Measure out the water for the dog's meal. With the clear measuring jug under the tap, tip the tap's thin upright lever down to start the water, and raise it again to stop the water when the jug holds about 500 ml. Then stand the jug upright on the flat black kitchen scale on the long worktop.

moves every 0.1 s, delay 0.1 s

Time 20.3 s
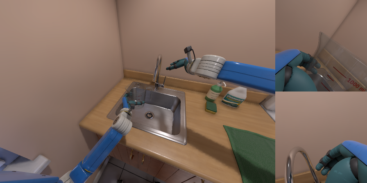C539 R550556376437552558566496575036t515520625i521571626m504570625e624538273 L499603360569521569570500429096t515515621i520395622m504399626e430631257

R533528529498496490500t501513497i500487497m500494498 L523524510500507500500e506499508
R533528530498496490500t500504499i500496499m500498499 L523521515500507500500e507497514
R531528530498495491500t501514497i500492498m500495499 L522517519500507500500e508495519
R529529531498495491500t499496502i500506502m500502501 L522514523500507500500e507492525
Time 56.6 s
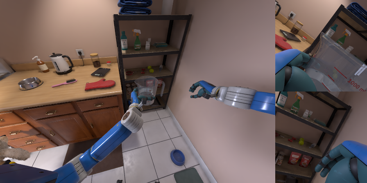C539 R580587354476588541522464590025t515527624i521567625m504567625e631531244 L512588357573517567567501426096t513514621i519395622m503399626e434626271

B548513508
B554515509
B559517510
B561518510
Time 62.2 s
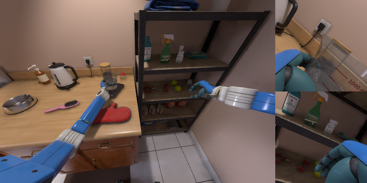C539 R581587353477588541522464591025t515527624i521567625m504567625e632531244 L438615427547518586588500452096t513514621i520395623m503399626e423609292

L500501498
L500502497
L500502497
L500502498
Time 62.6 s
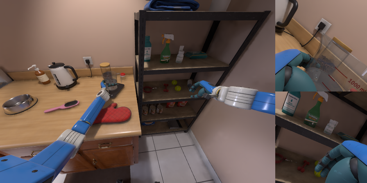C539 R581587353477588541522464591025t515527624i521567625m504567625e632531243 L438616427547518586588500452096t514514621i519395622m503399626e424609292

L499503498
L499502498
L499503498
L499505498
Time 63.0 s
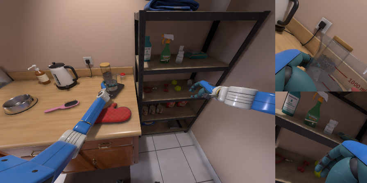C539 R581587353476588541522464591025t515527624i521567625m504567625e632531244 L438618427547517586588500452096t514515621i520395622m503399626e425610292

L499496498
L498495499
hold
hold
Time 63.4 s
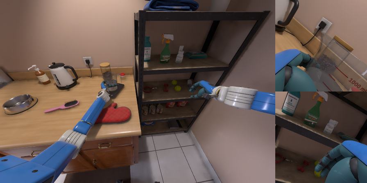C539 R581587353476588541522464591025t515527624i521567625m504567625e632531244 L438618427547518586588500452096t515514621i519396622m504399626e425610292

hold
Lt500490502i501504501
L499498498t500494502i501502501m500509501
Lt500499500i500501500m500502500
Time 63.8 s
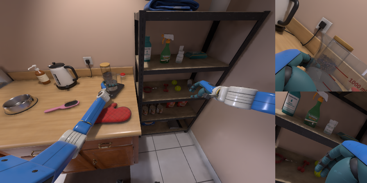C539 R581587353476588541522464591025t515527624i521567625m504567625e632531244 L438618427547518586588500452096t514514621i519396622m504399626e425610292

Lt501502499i500498499m500498500
Lt501503498i500496497m500496499
Lt503506497i500489494m500488495
L499499499500500500500t504515491i501481489m500481488
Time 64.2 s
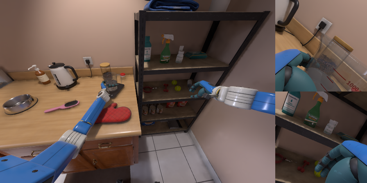C539 R581587353476588541522464591025t515527624i521567625m504567625e632531244 L438618427547517586588500452096t514518619i519393620m503395625e426610292

Lt500511493i501486492m501485490
L499499499t498506496i502492496m501488492
Lt499502498
Li501499500m500497498
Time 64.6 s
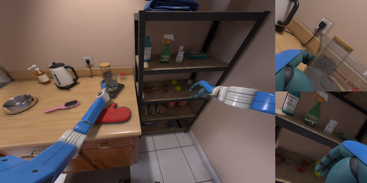C539 R581587353476588541522464591025t515527624i521567625m504567625e632531244 L438618427547517586588500452096t515530612i521376612m504376614e426610292

hold
hold
L497498496
L494497490
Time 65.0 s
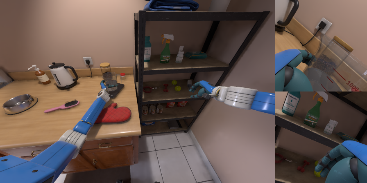C539 R581587353476588541522464591025t515527624i521567625m504567625e632531244 L438618427547517586588500452096t516532611i521376612m504375613e425610292

L489496481
L485495474
L483493467
L483490460e468509467
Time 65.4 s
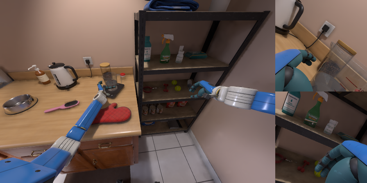C539 R581587353476588541522464591025t515527624i521567625m504567625e632531244 L434617419547518586588500452096t516532611i521376612m504375613e419613286

L484487455e465507463
L488483453e468505462
L493479452e473503463
L498476454e477501467
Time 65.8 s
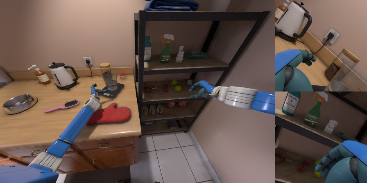C539 R581587353476588541522464591025t515527624i521567625m504567625e632531244 L428610399547518586588500452096t516532611i521376612m504375613e403617267

L502476458e481500471
L503478464e485499477
L502482471e489498482
L501486477
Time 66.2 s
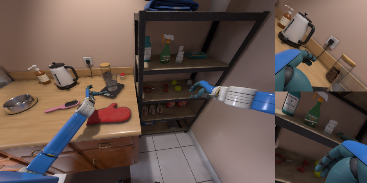C539 R581587353476588541522464591025t515527624i521567625m504567625e632531245 L429602385547518586588500452096t516532611i521376612m504375613e398617259

L501490484
L500494493
hold
hold
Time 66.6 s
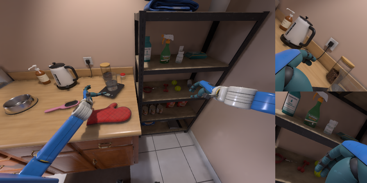C539 R581587353477588541522464591025t515527624i521567625m504567625e632531245 L429599379547518586588500452096t516532611i521376612m504375613e395616254

L499499499
hold
hold
hold
hold
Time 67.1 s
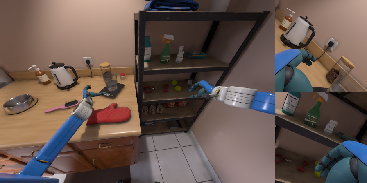C539 R581587353477588541522464591025t515527624i521567625m504567625e632531245 L429599379547517586588500452096t516532611i521376612m504375613e395616254

hold
hold
hold
hold
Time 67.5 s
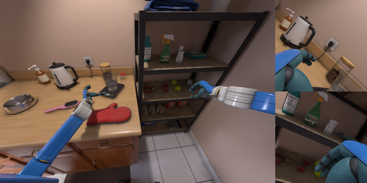C539 R581587353477588541522464591025t515527624i521567625m504567625e632531245 L429599379547517586588500452096t516532611i521376612m504375613e395616254

hold
hold
hold
hold
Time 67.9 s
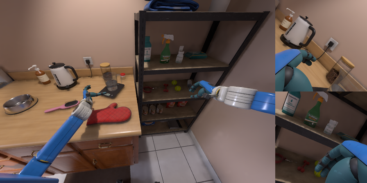C539 R581587353477588541522464591025t515527624i521567625m504567625e632531245 L429599379547517586588500452096t516532611i521376612m504375613e395616254

done
